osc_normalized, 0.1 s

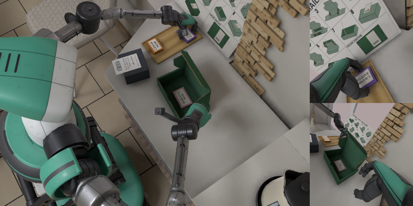R 475 -159 917, 1 15 -99, 89 44 7, 45, tips 15 17 124, 24 77 125, 6 77 125, -10 40 66, -22 39 60. L 728 280 741, 0 1 -100, -99 -11 0, 50, tips 15 -12 125, 24 -78 125, 7 -78 125, -10 -40 64, -21 -39 58. Base. Camera 186 -527 2041, 16 39 -90, 88 -48 -5

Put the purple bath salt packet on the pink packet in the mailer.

[0.000, 0.000, 0.000, 0.000, 0.000, 0.000, 0.05, 0.000, 0.000, 0.000, 0.000, 0.000, 0.000, 0.000, 0.000, 0.000, 0.000, 0.000, 0.000, 0.000, 0.000, 0.000, -0.016, -0.005, 0.100, 0.000, 0.000, 0.000, 0.26, 0.000, 0.000, 0.000, 0.000, 0.000, 0.000, 0.000, 0.000, 0.000, 0.000, 0.000, 0.000, 0.000, -0.006, -0.011, 0.000, 0.000, 0.000]
